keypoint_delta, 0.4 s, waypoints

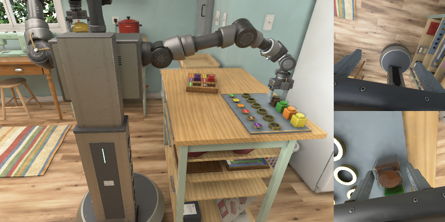R 601 502 1026, 0 100 0, 100 0 9, 66. L -549 208 1401, 0 100 0, 100 0 6, 110. Base. Camera 1390, 0 49 87, 100 -1 0

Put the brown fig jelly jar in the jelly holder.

R500500500528500503473500498 L500500500 B500500500
